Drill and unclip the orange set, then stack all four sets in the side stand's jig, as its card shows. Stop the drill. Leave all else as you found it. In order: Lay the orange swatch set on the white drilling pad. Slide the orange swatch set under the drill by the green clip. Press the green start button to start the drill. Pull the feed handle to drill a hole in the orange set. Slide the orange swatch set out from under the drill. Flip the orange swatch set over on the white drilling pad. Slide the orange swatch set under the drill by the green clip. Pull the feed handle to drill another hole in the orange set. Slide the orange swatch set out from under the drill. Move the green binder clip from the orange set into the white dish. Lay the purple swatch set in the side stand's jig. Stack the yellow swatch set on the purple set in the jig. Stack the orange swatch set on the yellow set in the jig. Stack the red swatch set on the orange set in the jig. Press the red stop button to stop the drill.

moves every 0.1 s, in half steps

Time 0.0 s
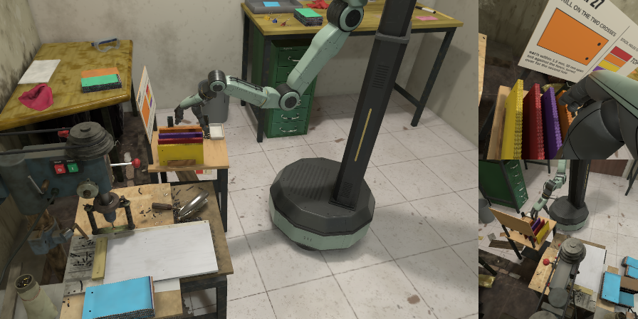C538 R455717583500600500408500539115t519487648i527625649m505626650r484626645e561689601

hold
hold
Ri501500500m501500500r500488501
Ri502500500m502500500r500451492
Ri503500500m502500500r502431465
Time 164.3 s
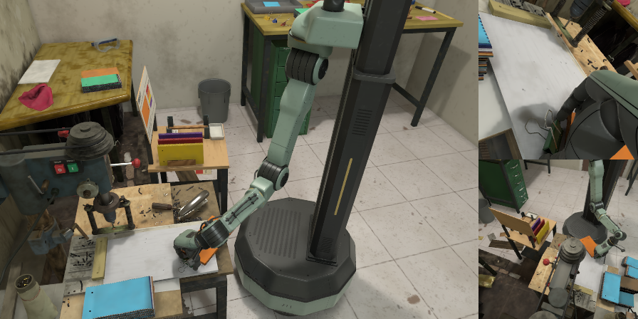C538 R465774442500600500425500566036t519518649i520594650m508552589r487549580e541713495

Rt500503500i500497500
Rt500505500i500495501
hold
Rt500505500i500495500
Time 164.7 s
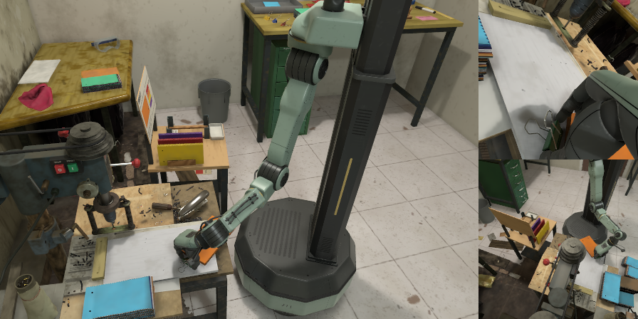C538 R465774442500600500425500566031t519522649i519591651m508552589r487549580e541713495

Rt500504500i500493500
Rt500504500i500493500
Rt500504500i501493500
Rt500502499i501495499
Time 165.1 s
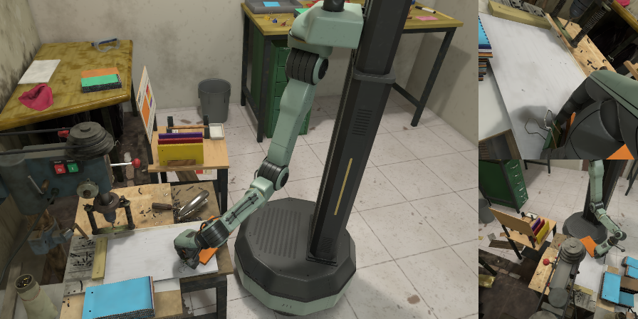C538 R465774442500600500425500566025t519525649i519586651m508552589r487549580e541713495

Rt500506498i501492498m500500498r500500498
Rt501508498i501491498m500500496r500500496
Rt501509499
Rm500500496r500500496
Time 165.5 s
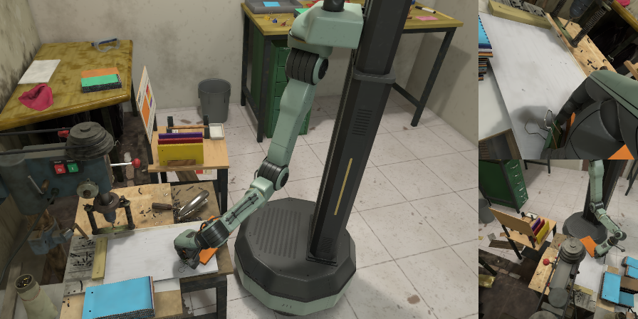C538 R465774442500600500425500566024t520525648i520585650m508553585r487549576e541713495

Rm500500496r500500497
Rm500500496r500500497
Rt501508499m500500496r500500497
hold
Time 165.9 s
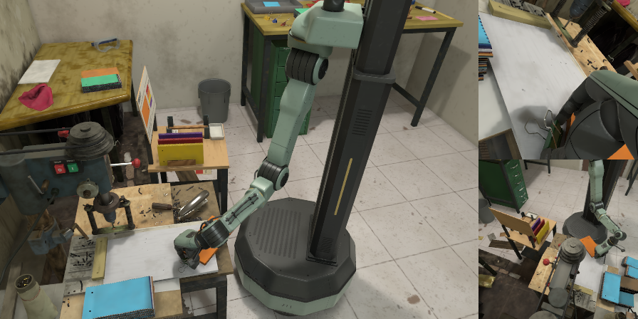C538 R465774442500600500425500566024t520525649i520585650m508553580r487549572e541713495

Rm500500496r500501497
hold
R500496500t500508499m500501498r499501497
R500480500
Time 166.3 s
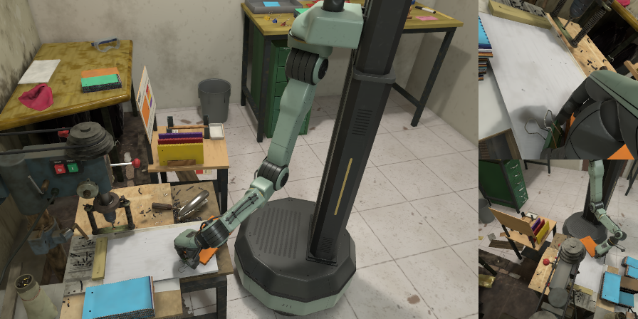C538 R465773442500600500424500566025t520525649i520585650m508553577r486550569e541713495

R499460506m500501499r500501498
R500440523497502500500
R501432547494506499500
R500442581492510499500
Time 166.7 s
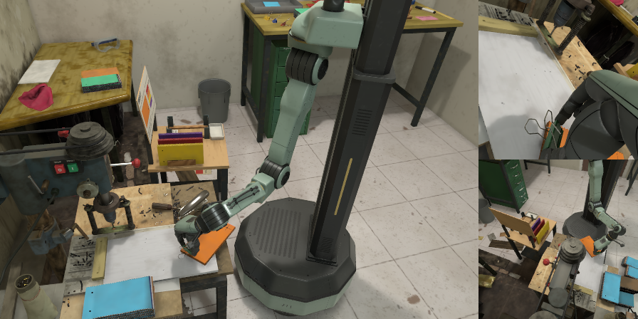C538 R465760449500600497426502568025t520525649i520585650m508554576r487551567e543715499

R501456608492514499500
R502462620492516499500
R504464622492516499500
R505466620492516499500
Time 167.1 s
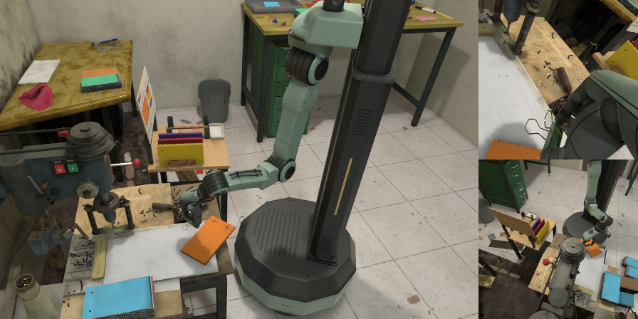C538 R466751475500599489435508575025t520525649i520585650m508554576r487551567e550719514

R505466620493518501500
R505466620493518501500
R506466622493516501500
R506466622496516501500
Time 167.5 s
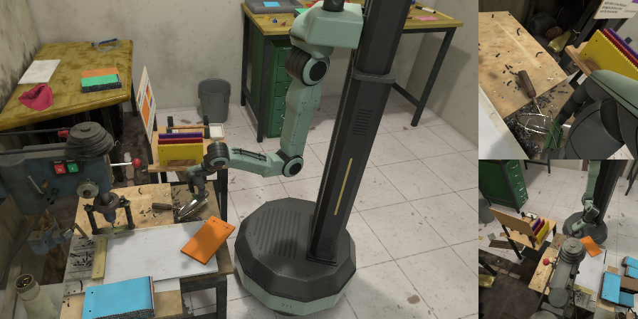C538 R468744502498598482445514582025t520525649i520585650m508554576r487551567e559720523

R507466619496516501500
R507466613497516502500
R509468609497516502500
R510470607497516502500
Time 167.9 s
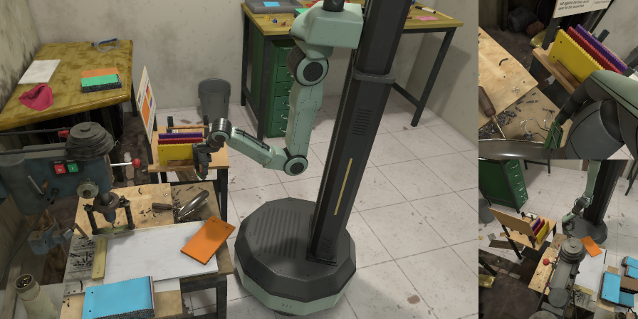C538 R471736526494597478454517587025t520525649i520585650m508554576r487551567e564720526

R508470605498516504500
R508472605499514506500
R510474601499512508500
R510476601500512510500
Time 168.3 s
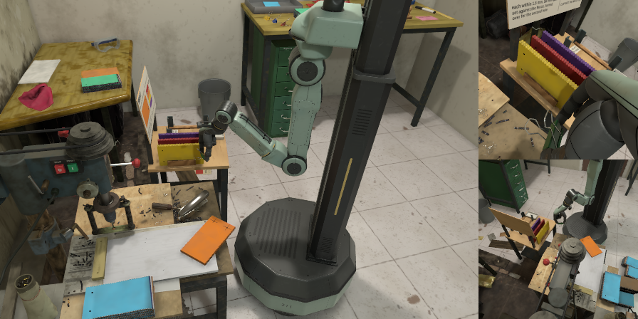C538 R473730549487596476462518591025t520525649i520585650m508554576r487551567e565720525

R511478598501512512500
R511480598501512514500
R512482600502512516500
R512486600502512516500
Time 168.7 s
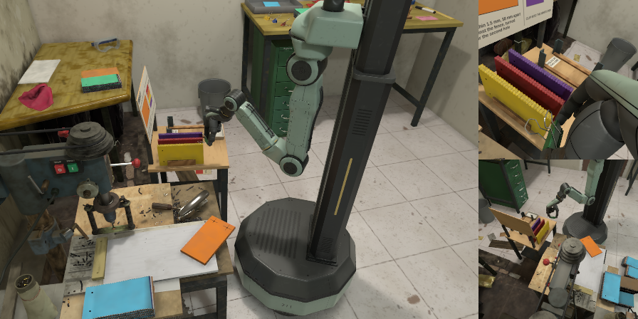C538 R476725570475594477468514594025t520525649i520585650m508554576r487551567e565720524

R512490603504512515500
R511498608504512515500
R512506613504512515500
R513518617505512513500
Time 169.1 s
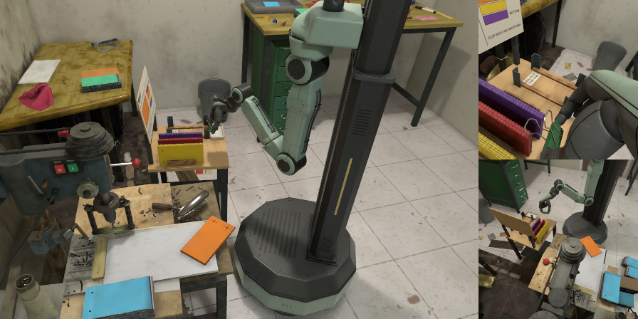C538 R479726594463591481474509596025t520525649i520585650m508554576r487551567e562720526

R512530620507512509500
R511538618508512507500
R512544615508510507500
R510550614508510504500
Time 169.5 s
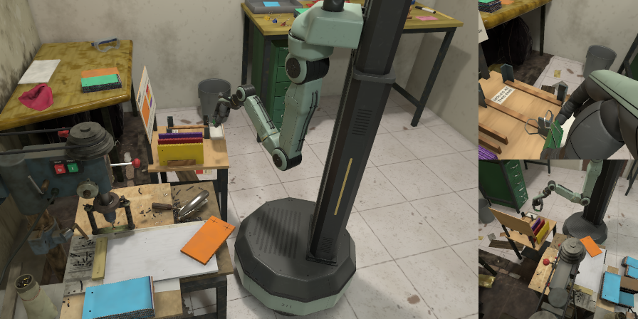C538 R482734620457590488481504598025t520525649i520585650m508554576r487551567e559720532

R511554608507510502500
R511556595507508499500
R510554578506506498500
R506542556505506496500
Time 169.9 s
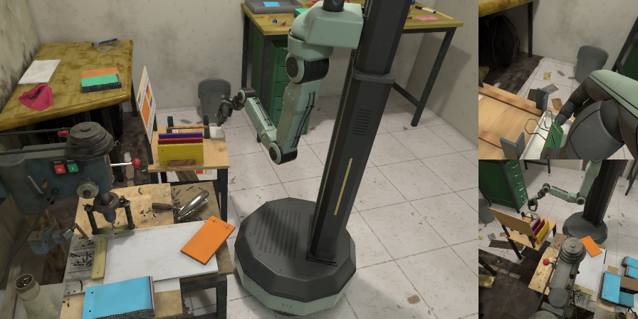C538 R484746639457590492485502599025t520525649i520585650m508554576r487551567e555719540

R504528535
R502512516
hold
hold
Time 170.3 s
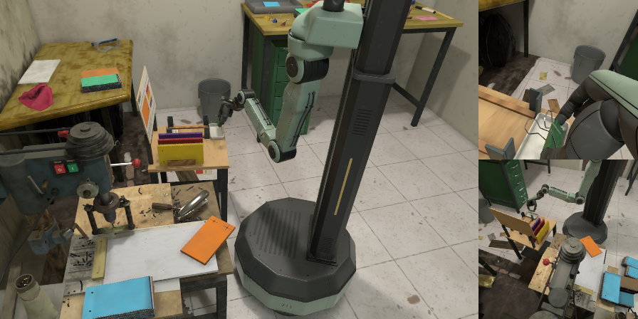C538 R485748643458591494486501599025t520525649i520585650m508554576r487551567e554719542

hold
hold
hold
hold
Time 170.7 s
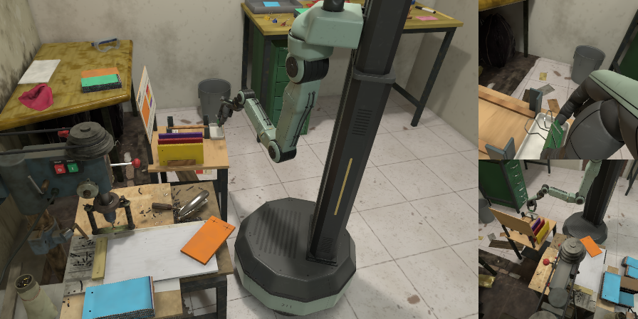C538 R485748643458591494487500599025t520525649i520585650m508554576r487551567e554719542

hold
hold
hold
hold
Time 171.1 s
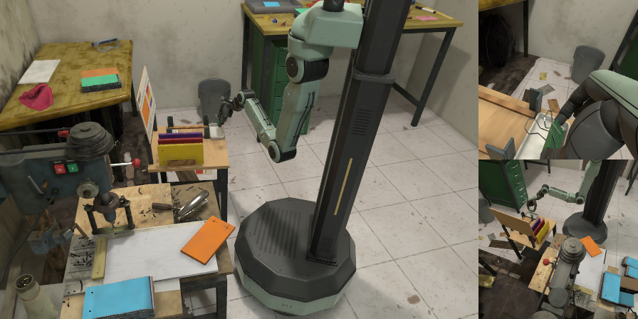C538 R485748643458591494487500599025t520525649i520585650m508554576r487551567e554719542

hold
hold
hold
hold
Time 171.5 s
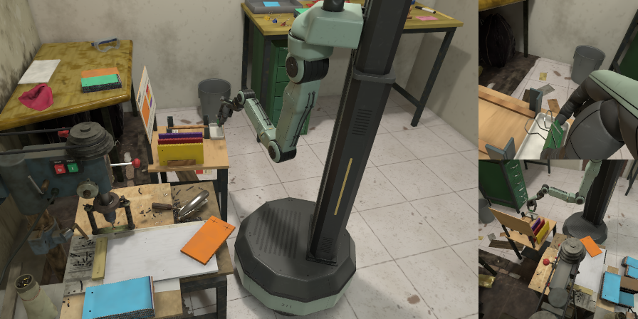C538 R485748643458591494487500599025t520525649i520585650m508554576r487551567e554719542

hold
hold
hold
hold
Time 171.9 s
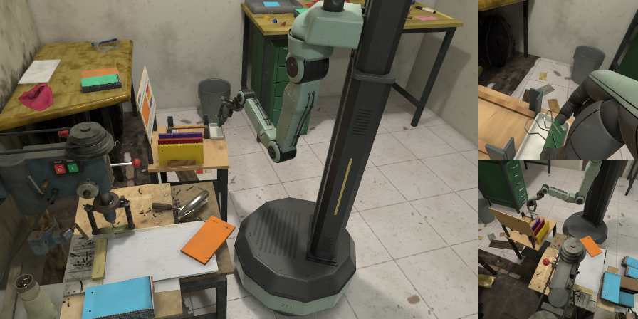C538 R485748643458591494487500599025t520525649i520585650m508554576r487551567e554719542

hold
hold
hold
Rt502508499r499501500
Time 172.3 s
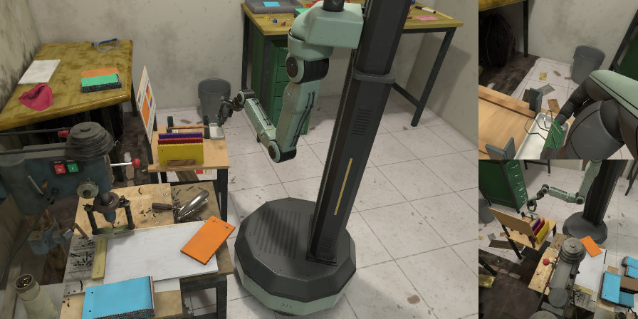C538 R485748643458591494487500599025t520525649i520585650m508554576r487551567e554719542

hold
hold
hold
hold
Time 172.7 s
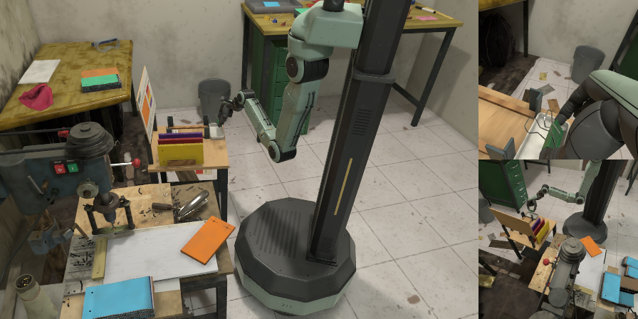C538 R485748643458591494487500599025t521525649i520585650m508554576r486552567e554719542

hold
Rt500508499
hold
hold
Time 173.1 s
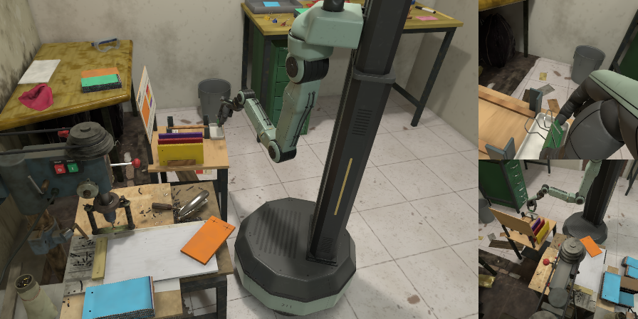C538 R485748643458591494487500599025t521525649i520585650m508554576r486552567e554719542

hold
hold
hold
hold
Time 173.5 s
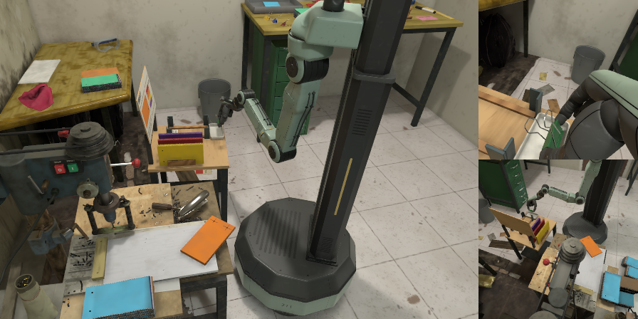C538 R485748643458591494487500599025t521525649i520585650m508554576r486552567e554719542

hold
Rt499508498
hold
hold
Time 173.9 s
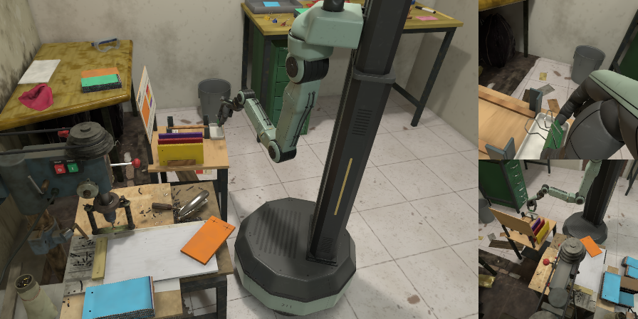C538 R485748643458591494487500599025t520525648i520585650m508554576r486552567e554719542

R496518498
R493536498500502500500
R494544499
R498542501
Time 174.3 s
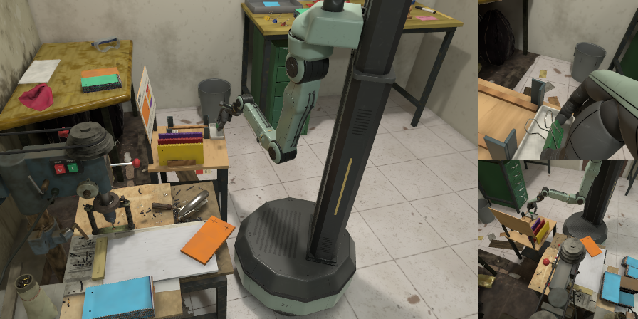C538 R484756642458591494487501599025t519525648i520585650m508554576r486552567e555719541

R503536500
R506526501502500499500
R508514501503500495500
R508504501503500488500
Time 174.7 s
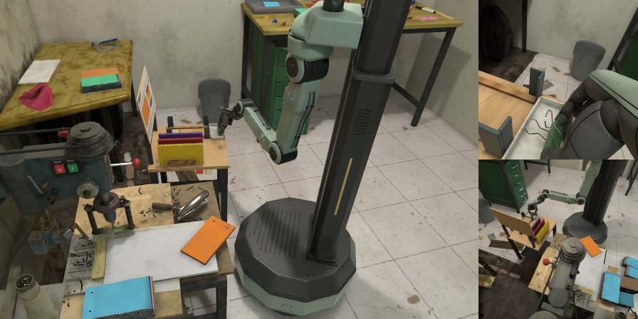C538 R485761643461592495487500599025t519526648i520585650m508554576r486552567e555719540

R499502498503500478500
R490502497505500468500
R486504498506500465500
R486504498506500465500
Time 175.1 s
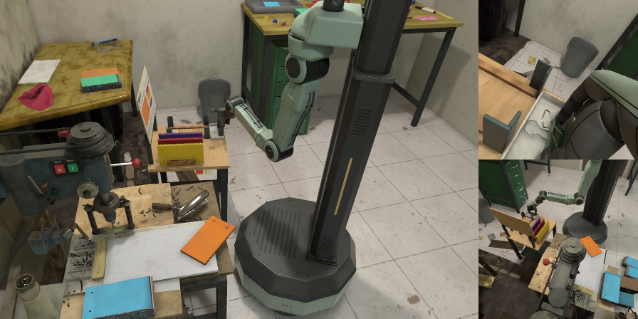C538 R484762642480598498487500599025t519526648i520585650m508554576r486552567e551718543

R489502499505500468500
R492504499503500472500
R494502499502500483500
hold
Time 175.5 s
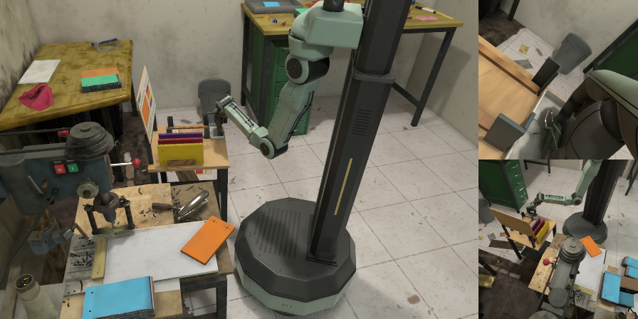C538 R483762643500600501487499599025t519525648i520585650m508554576r486552567e546717547

hold
hold
hold
hold
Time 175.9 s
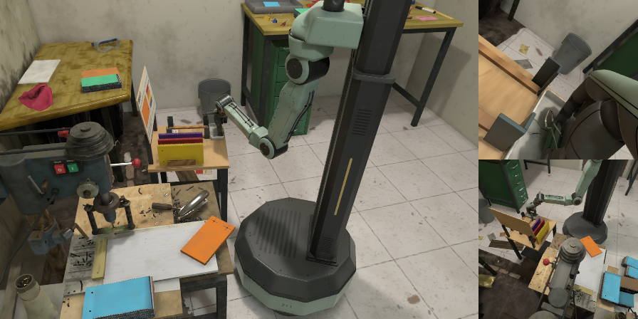C538 R483762643500600501487499599025t519525648i520585650m508554576r486552567e545717547

R502504499498500501500t501504500i500496500
Rt500501500i500499500
Rt500499500i500501500
R500502500
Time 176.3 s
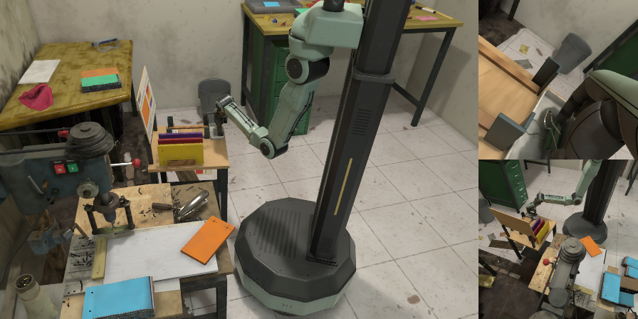C538 R483762642500600501487499599027t519524649i520585650m508554576r486552567e546717546

R500488500t500499500i500502500
R500472500t500499500
R500456500t500495500i500505500m500500501r500500501
R500448500i500506500m500499506r500498505
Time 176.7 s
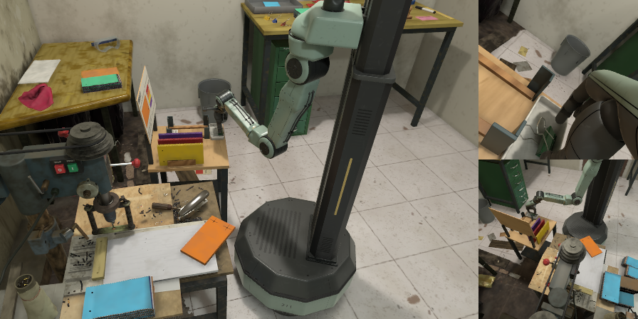C538 R483755642500600500487500599032t519521649i520590650m508554576r486551568e545716547

R500454500t500497500m500498509r501497508
R500468500m500498509r501497508
R500482500m499500507r500499506
Rr500500504
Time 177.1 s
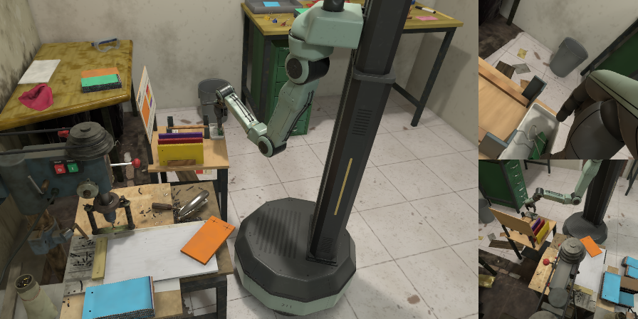C538 R484749642500600500487500599035t519519649i519593650m508552588r486548578e544716548

Rt501501500m500501503
hold
Rm500500501r500500501
hold
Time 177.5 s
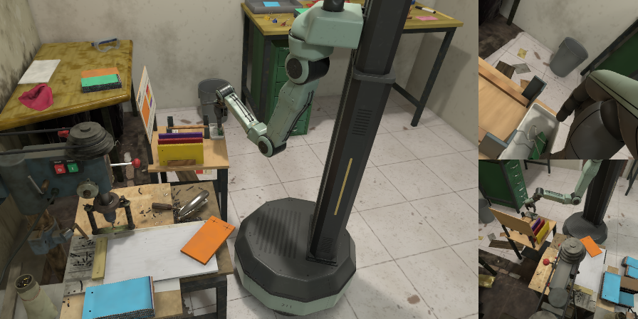C538 R484749642500600500487500599034t520519649i520593650m508552590r487548579e544716549

hold
hold
hold
hold
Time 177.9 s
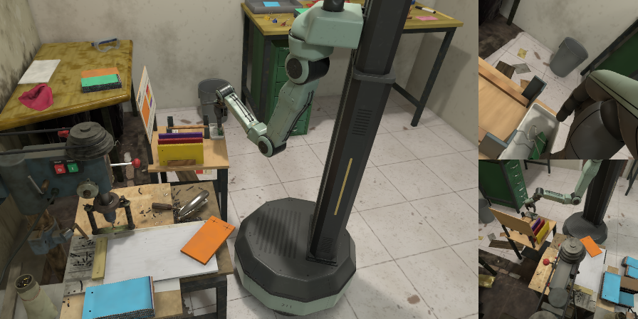C538 R484749642500600500487500599034t520519649i520593650m508552590r487548580e544716549

hold
hold
hold
hold
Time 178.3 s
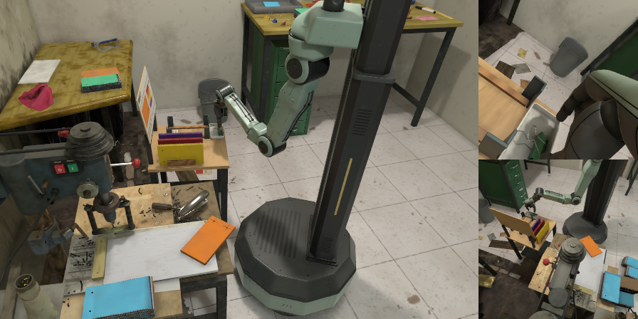C538 R484749642500600500487500599034t520519649i520593650m508552590r487548580e544716549

hold
Rt500496501i501506501m500500506
Rt500486502i501515502m499506527
Rt500476501i505526500m498533551
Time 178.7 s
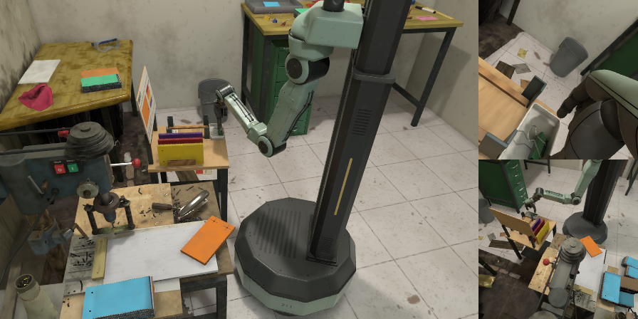C538 R484749642500600500487500599052t519509650i520605652m507555610r487548580e544716549

Rt500475498i507523498m499559550
Rt500482497i508515497m501564528
Ri506506499m503534507
Rm502517499
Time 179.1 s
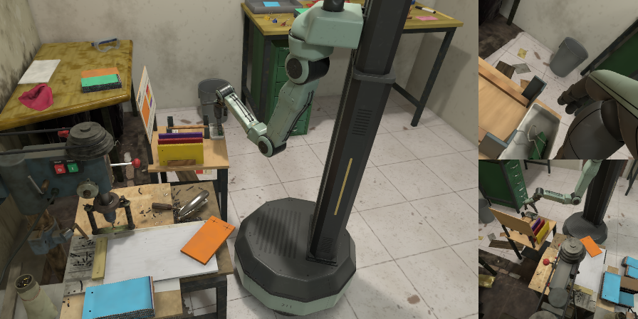C538 R484749642500600500487500599115t519487648i530625649m508619650r487548580e544716549

hold
hold
Rm500502500
hold
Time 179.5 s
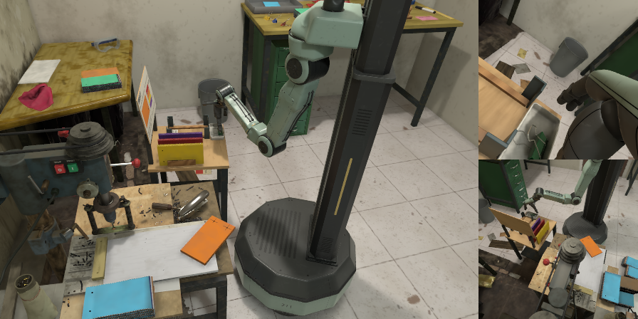C538 R484749642500600500487500599115t519487647i530625649m508626650r487548580e544716549

Rt500504501i500499500m500499500
R494490492498500501500t500508501i500493501m500495500
R484472477498502504500t500511501i500490501m500492500
R470454462498504507500t500511500i500489500m500490500
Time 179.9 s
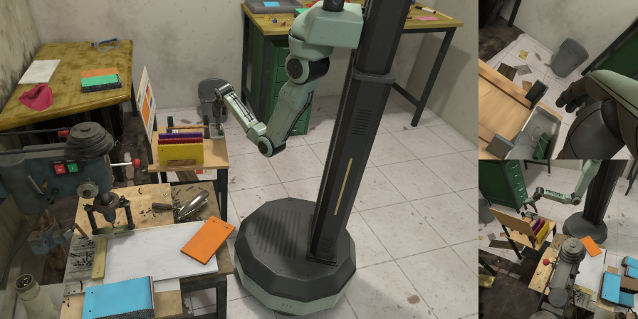C538 R481745639498600499488500599101t520497649i530616650m508619650r487548580e543716548

R459442448495504509500t500511500i500490500m500490500
R448438437493502511500t500510500i500490500m500489500
R443440430493500511500t500510500i500490500m500489500
R440446423495500509500t500511500i500490500m500489500
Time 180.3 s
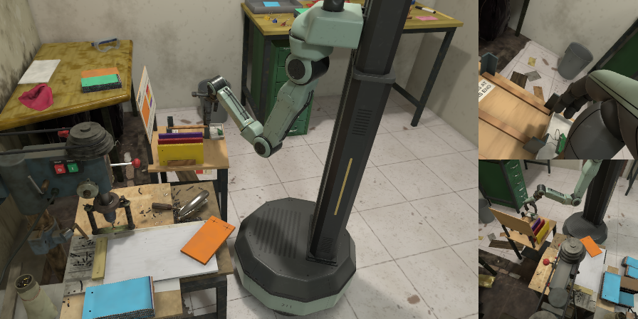C538 R470733627490599496490503599078t520509649i530604650m508607650r487548580e539715547

R439454418496500511500t500511500i501490500m500490500
R438458414496498511500t500510500i501490500m500490500
R439462413496498511500t500509500i500489500m500490500
R443468418497500510500t500509500i500489500m500489500
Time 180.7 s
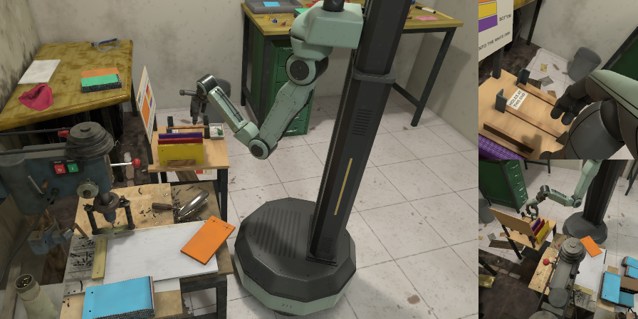C538 R455723606482598495489503599048t520523649i531589650m508591650r487548580e534715543

R451472424497498510500t500509500i500489500m500489500
R462478441498498507500t500509500i500495500m500489500
R474486460499500506500t500503500i500496500m500495500
R484494477498500504500t500503500m500497500
